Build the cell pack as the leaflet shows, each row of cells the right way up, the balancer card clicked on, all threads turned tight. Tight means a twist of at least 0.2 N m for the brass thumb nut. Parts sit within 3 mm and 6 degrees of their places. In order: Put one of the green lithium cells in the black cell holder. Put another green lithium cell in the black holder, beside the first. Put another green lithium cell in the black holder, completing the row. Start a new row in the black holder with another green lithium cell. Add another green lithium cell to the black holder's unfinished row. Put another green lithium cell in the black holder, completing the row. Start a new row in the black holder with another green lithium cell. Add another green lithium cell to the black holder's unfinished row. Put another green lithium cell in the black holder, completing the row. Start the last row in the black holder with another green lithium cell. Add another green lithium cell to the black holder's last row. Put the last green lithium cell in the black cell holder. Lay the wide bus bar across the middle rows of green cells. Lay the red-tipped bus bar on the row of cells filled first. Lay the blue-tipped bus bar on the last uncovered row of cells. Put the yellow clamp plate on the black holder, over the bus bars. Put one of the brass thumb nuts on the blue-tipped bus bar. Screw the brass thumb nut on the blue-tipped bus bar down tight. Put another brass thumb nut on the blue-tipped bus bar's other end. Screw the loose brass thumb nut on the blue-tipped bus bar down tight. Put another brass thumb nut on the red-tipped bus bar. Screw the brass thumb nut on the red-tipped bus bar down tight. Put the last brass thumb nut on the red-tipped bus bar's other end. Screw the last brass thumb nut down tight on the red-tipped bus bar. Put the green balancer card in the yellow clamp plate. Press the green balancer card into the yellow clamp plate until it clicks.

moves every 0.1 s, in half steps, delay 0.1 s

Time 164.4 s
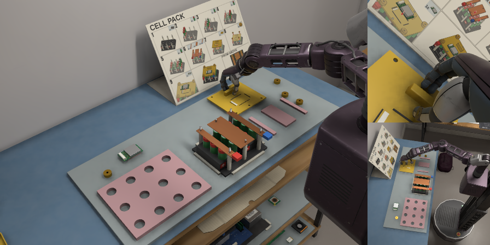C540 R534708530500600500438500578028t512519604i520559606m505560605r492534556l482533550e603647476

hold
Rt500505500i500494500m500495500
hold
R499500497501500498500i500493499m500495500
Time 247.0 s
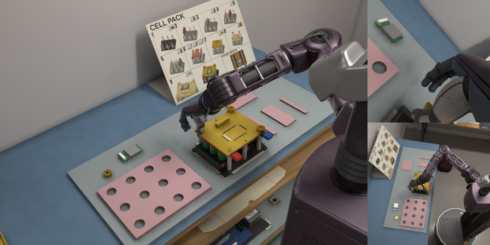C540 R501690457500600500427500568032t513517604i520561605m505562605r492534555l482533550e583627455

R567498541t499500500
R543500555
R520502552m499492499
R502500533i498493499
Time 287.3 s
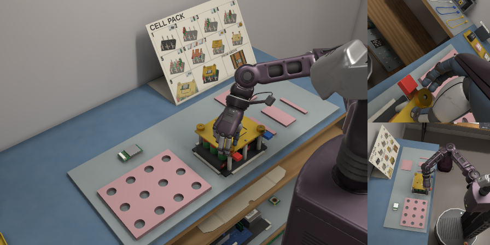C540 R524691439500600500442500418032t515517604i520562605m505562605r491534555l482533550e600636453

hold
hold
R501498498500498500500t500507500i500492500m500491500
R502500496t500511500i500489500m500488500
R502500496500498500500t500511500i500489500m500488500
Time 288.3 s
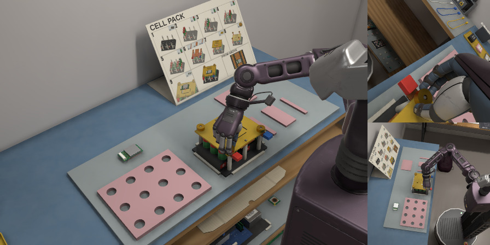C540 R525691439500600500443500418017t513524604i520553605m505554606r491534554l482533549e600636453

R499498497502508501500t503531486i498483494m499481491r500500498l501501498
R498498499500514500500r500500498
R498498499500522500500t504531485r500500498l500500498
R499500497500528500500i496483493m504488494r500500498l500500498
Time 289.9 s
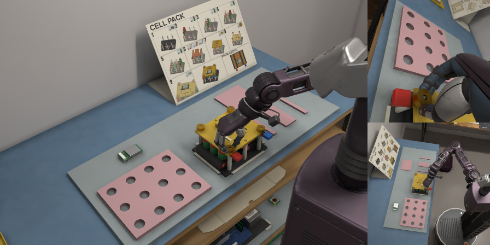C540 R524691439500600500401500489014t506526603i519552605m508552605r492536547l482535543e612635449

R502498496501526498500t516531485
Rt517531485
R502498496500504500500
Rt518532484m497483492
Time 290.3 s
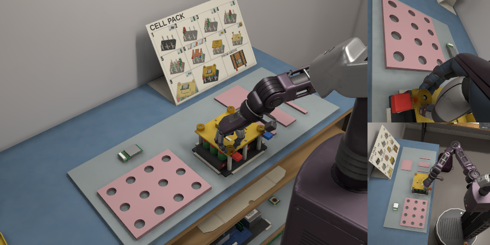C540 R524691439500600500400500503014t506526603i519552605m508552605r492536547l482535543e612635449

hold
hold
R500498496500500500500t519533483m495482491
hold
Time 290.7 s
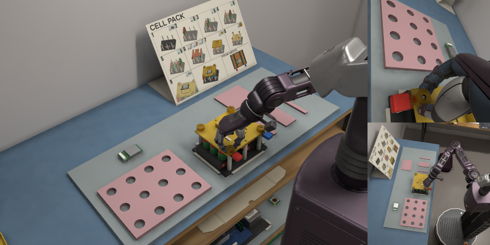C540 R524691439500600500400500504014t507525604i520552605m509552605r492536547l482535543e613635449

hold
hold
Rt512521492i498489496m497489495
Rt502504499i500498499m499498499
Rt500498500i500502500m501502500
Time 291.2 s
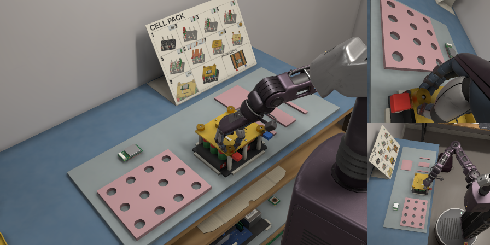C540 R524691439499600500400499504015t508524604i519553605m507552605r492536547l482535543e613635449

Rt500497500i500504500m502504500
Rt502493500i500508500m501508500r500499501l500500501
Rt504490500i500511500m499511499r500499504l501498502
Rt505493500i500507500m499508499r500499503l500498504
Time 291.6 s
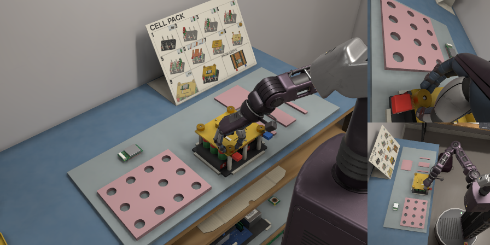C540 R524690438500600500400500504026t508520604i520558605m509558605r492535548l482535543e613635449

Rt503497500i500503500m499503500r500499506l500499503
Rt502501501m498500501r500499504l500500502
Ri500499500r500499504l501500501
R499500497501486498500r500500502l500500501
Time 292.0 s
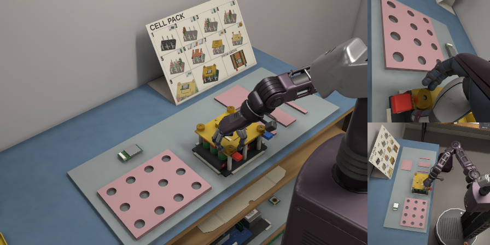C540 R524690439500600500400500504036t512515605i520563605m506564606r492534554l482533547e613635449

R503500495501452498500l500500501
R503500495501420498500r500500501l500500501
R502500496502404501500l500500501
R498500499502398501500l500500501
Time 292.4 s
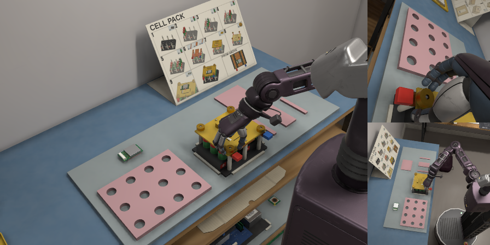C540 R525691438501600501408501461035t512516605i520563605m506563606r492534555l482533548e610635450

R498500499500398500500l500500501
R497498496500412500500l501500502
R497498496499448502500
R499498497500480500500
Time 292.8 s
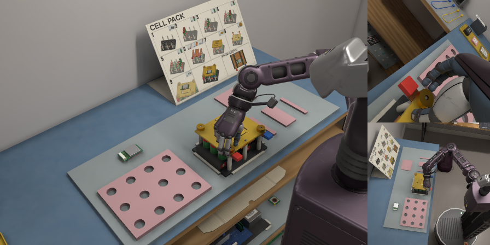C540 R525691438500600501440500420035t512516605i520563605m506563606r492534556l482533550e602636453

hold
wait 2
R499500497
hold
hold
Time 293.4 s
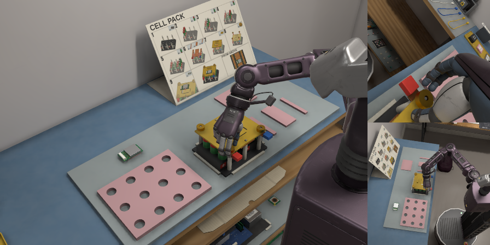C540 R525691438500600501444500417035t512516605i520563605m506563606r492534556l482533550e600636453

R499502497
hold
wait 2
R498498499t500511500i500490500m500490500
R499498502t500513500i500488500m500487500
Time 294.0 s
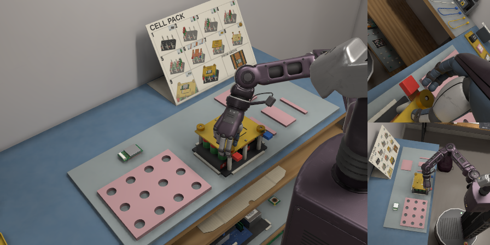C540 R525691438500600501444501417032t513517605i520561605m506562606r492534556l482533550e600636453

Rt500512500i500488500m500487500
R498498499498500499500t501508497i500497499m499497498r500500499l500500499
Rt502520492i499493497m499492495r500500498l500500498
Rt504531485i498487494m499487492r500500497
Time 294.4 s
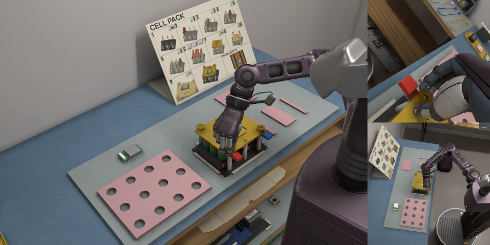C540 R525691438500600500444500417019t513523605i520554606m505555606r492534555l482533550e600636453

R499498497500502500500t504531485i497485494m499486493l500500498
R500498496502504501500t504531485i497483493m499484493r500500498l500500498
R500496496502508501500r500500498
R499496497500514500500t505531485r500500498l501500498e513492498
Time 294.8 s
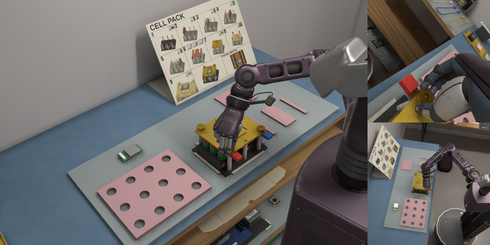C540 R525691439500600500442500419016t511526604i520554605m504554605r492533552l482533547e601636453

R499496497500522500500r500500498
R499496497500528500500
R497498496500532500500r500500498l500500498
R497498496500536500500
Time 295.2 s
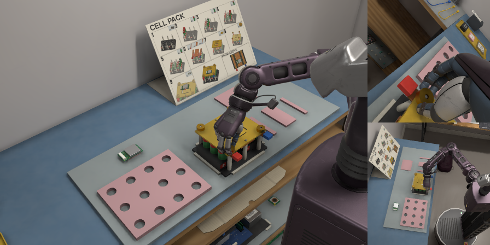C540 R525691439500600500429500430015t509526604i520553605m505554605r492533550l483533545e604636452

R497496496502538501500
R496496498502538501500t511532485m500484492r500501499l500501499
R498496499499540502500
R498496499499540502500
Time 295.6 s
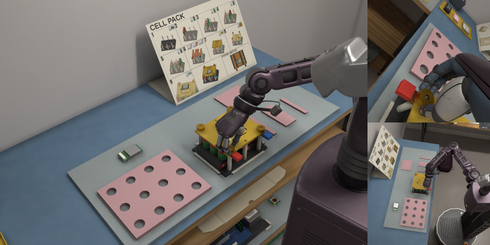C540 R525691438500600500413500450015t505526603i520552604m506555605r492534549l482534544e608635451

R498496499500540500500t515532485i497486495m498483492r499501499l500501499
R496496500500538500500
R495498502500538500500
R495498504502538501500
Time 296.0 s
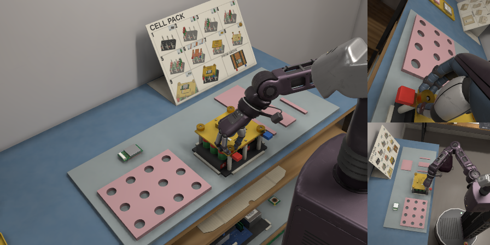C540 R525691438500600499404500473014t510526604i520550604m504556606r491535548l482535543e612635450

R498498504503540499500t511532484i498489495m500481490r500501499
R498498504501538498500
R498498504500526500500
hold
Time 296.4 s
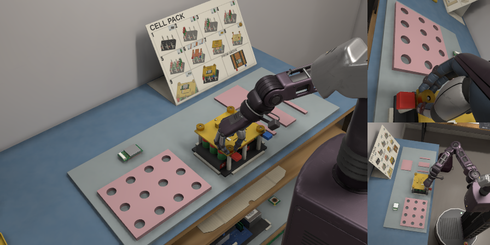C540 R525691437500600499400500495014t509526604i520549604m505557606r491536547l482535543e613636449

hold
hold
R498500499500500500500t513532484m500479490r500501500
hold
hold
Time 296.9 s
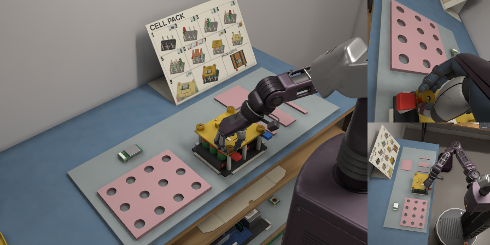C540 R525691437499600499400499495014t509526604i520549604m509556605r492536547l482535543e613636449

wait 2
Rt510524491i498492497m495484493
Rt503507498i499498499m498496498
Rt500499500i500501500m500501500
Rt500497500i500504500m502503500
Rt501494500i500506500m502505500
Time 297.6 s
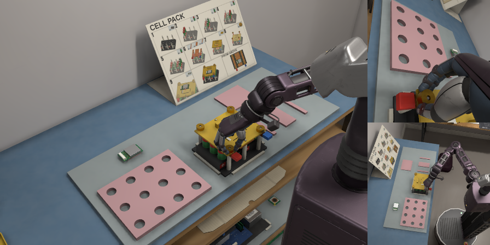C540 R525691438499600499400499495017t509524604i521551604m510558605r492536547l482535543e613636449

Rt503481499i500520500m501517499r500500503l500498502
Rt503481500i500522501m497514500r500498505l500498505
Rt502488500i500514501m497509500r500497504l500499503
Ri499505500m497501500r500498504l500500502
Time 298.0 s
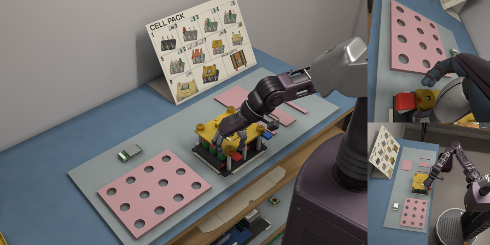C540 R525691438499600499400499496051t512507604i521571605m510572605r492535551l482533546e613636449

Rt501501500i499499500m497499500r500499504l500500501
R498496499m497499500r500501503
R499480502501504498500r500500502l500500501
R493466505501506498500l501500501
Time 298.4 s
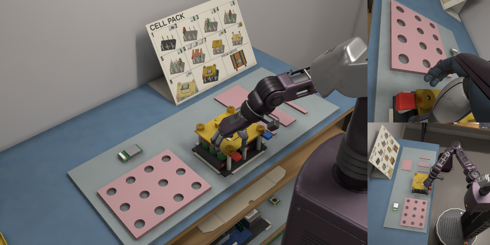C540 R525690438499600499400499496052t513507604i520572605m506572605r492534555l482533547e613635449

R475462509503510499500l501500501
R449472513502514501500l500500501
R421488520500522500500l500500501
R402504526500528500500l500500502
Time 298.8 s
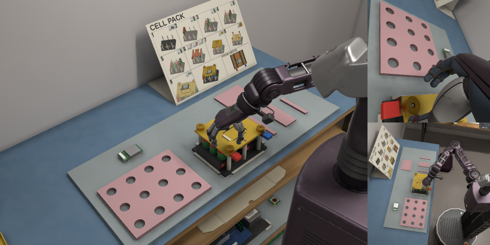C540 R519684440500600500400500504052t513507604i520571605m505572605r492534555l482533548e605634452

R396518528502534501500
R399524527502538501500e398508515
R404526525502540501500e402508508
R409526525504540502500
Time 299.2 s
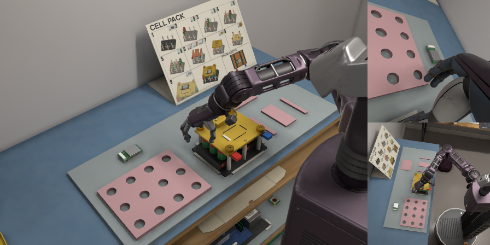C540 R501687445500600500403500523052t513507604i520571605m505572605r492534555l482533550e589635455

R410528524503538504500
R409528525503540504500
R409528525501540503500
R407528524502540501500
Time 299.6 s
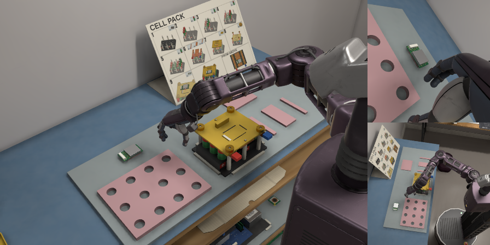C540 R483692450499600500412499548052t513507604i520571605m505572605r492534555l482533550e570638454

R402530526504538502500e389522462
R399532527504538502500e385520451
R404532525504532502500
R417530523501526503500
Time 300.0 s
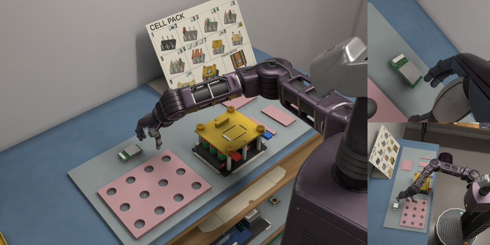C540 R462699457499600501429499571052t513507604i520571605m505572605r492534555l482533550e544643445

R439526517501518503500
R460522510502512501500
R482512504
R495504502
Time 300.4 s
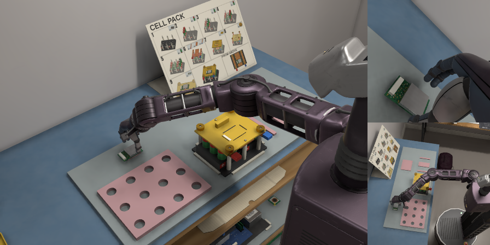C540 R452703460499600501437499578052t513507604i520571605m505572605r492534555l482533550e534647437

hold
hold
R501502498502500501500
R500510496
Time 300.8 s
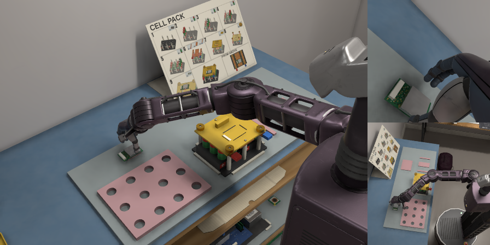C540 R451704460499600502438498578052t513507604i520571605m505572605r492534555l482533550e533647436

R500520496502498501500
R500526496
R501526498
R501516498
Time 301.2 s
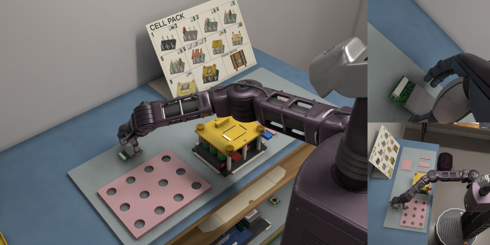C540 R451708460498600502437497578052t513507604i520571605m505572605r492534555l482533550e533650436

hold
R500498496
hold
hold
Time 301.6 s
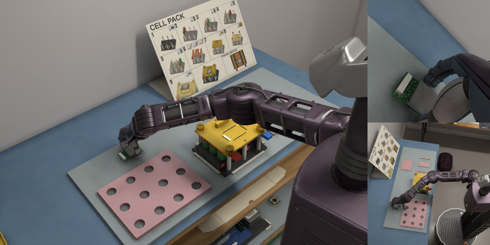C540 R451710460498600502437497578052t513507604i520571605m505572605r492534555l482533550e533650436

Rt500513500i500488500m500488500
hold
Rt500512500i500488500m500488500
Rt500499500i500499500m500499500
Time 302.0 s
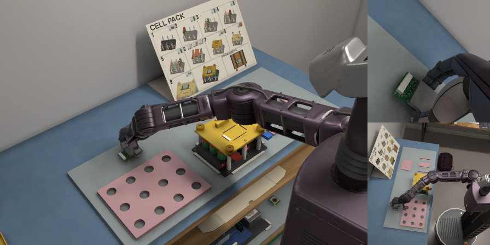C540 R451710460498600502437497578035t513515605i520563606m505563606r492534555l482533550e533650436

Rt500504499i500498499m500498499l500500499
Rt501506499r500500498l500500498
R501490498t501508499i499497499m500497499
R501474498r500500497l501500498
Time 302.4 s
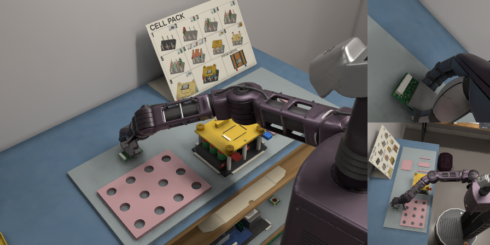C540 R451710460498600502437497578035t513515604i520562605m506562605r492534554l482533549e533650436

R508450498i499496500l501500498
R523430496i500496500r500500498e527458530
R545420497r500500498l500500498e553450545
R573424496e575450555
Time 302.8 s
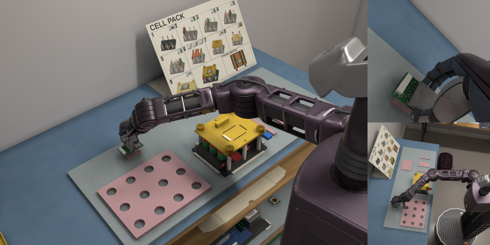C540 R453700460498600503437497578035t513515604i520562605m506562605r492533552l482533547e538643441

R593438496e595460556
R608454495e602472551
R612468495e604476543
R615478494498500499500e612480536
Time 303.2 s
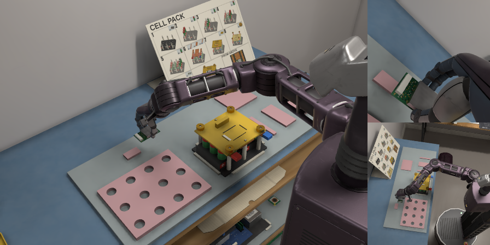C540 R471689460498600503437496578034t513515604i520562606m506562605r492533551l482533546e557637451

R617482495
R617482493
R617484493
R616486492
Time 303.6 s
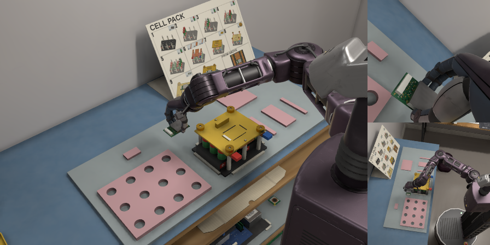C540 R494685459497600503437496578034t513515604i520562606m506562605r492533551l482533546e579635455

R617488493
R617492493
R612500495
R600510495
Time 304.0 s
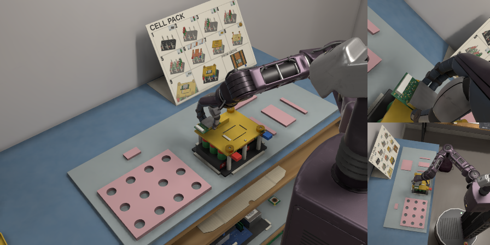C540 R514683458497600503437496578034t513515604i520562606m506562605r492533551l482533546e596635454

R580522496
R550530495
R523526496
R505514498e507490499
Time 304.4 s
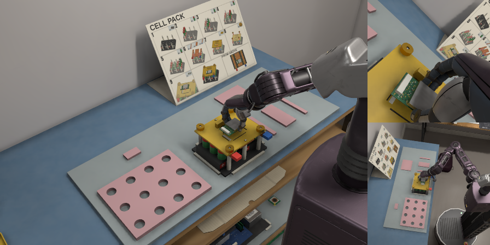C540 R530686458497600503437496578034t513515604i520562606m506562605r492533551l482533546e612636449

R500504500e502488501
Re500490500
Rt500507499r500501499l500501499
hold
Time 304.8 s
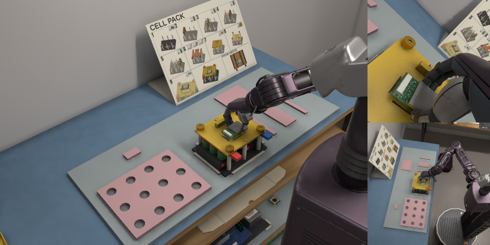C540 R531688458498600502437497578034t513515604i520562606m506562605r492533551l482533546e613635449

hold
R496502498497500501500
R496506498496498500500
R496510498
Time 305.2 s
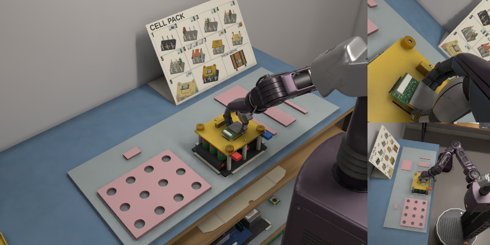C540 R530689458498600501437498578034t513515604i520562606m506562605r492534550l482534545e613635449

R498512499
R499512497
R499510497
hold
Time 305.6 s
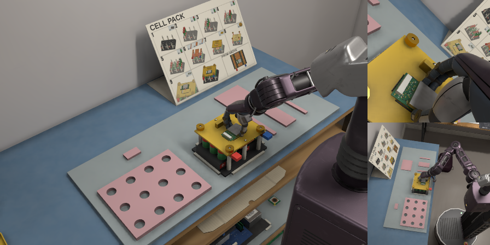C540 R530691458498600500436498577034t512515604i520562605m506562605r492534550l482534545e613635449

R499498497
hold
hold
hold
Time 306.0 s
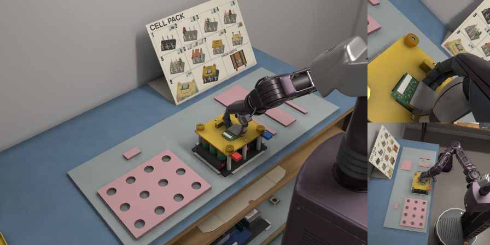C540 R530691458498600500436499577034t512515604i520562606m506563605r492534550l482534545e613635449

hold
R498500499
Rt501503500i500498500m500498500
Rt500501500i500499500m500499500
R499500497t500498500i500502500m500502500
Rt500496500i500504500m500505500
Rt500494500i500508500m500507500r500500501l500500501
Rt500493500r500499502l500499502
Ri500504500r500498503l501498503
